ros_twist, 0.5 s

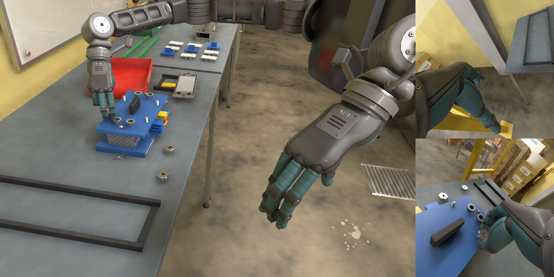R 595 -358 89, -1 1 -100, 37 93 0, 22, tips 16 28 124, 24 64 125, 6 65 125, -10 44 55. L 495 235 229, 0 0 -100, -100 0 0, 96, tips 15 12 123, 21 -106 124, 4 -106 125, -12 -107 122. Base. Camera 792 433 533, -46 -69 -56, -85 53 5

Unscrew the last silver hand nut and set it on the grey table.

right_twist: {linear: {x: -0.001, y: 0.000, z: 0.000}, angular: {x: 0.00, y: -0.01, z: 0.02}}
right_gripper: {position: 0.029}
right_thumb: {thumb_x: 0.000, thumb_y: -0.046, thumb_z: 0.012}
right_index: {index_x: 0.004, index_y: 0.026, index_z: 0.006}
right_middle: {middle_x: 0.000, middle_y: 0.024, middle_z: 0.006}
right_ring: {ring_x: 0.000, ring_y: 0.000, ring_z: 0.000}
left_twist: {linear: {x: 0.000, y: 0.000, z: 0.000}, angular: {x: 0.00, y: 0.00, z: 0.00}}
left_gripper: {position: 0.096}
left_thumb: {thumb_x: 0.000, thumb_y: 0.000, thumb_z: 0.000}
left_index: {index_x: 0.000, index_y: 0.000, index_z: 0.000}
left_middle: {middle_x: 0.000, middle_y: 0.000, middle_z: 0.000}
left_ring: {ring_x: 0.000, ring_y: 0.000, ring_z: 0.000}
cmd_vel: {linear: {x: 0.000, y: 0.000}, angular: {z: 0.000}}
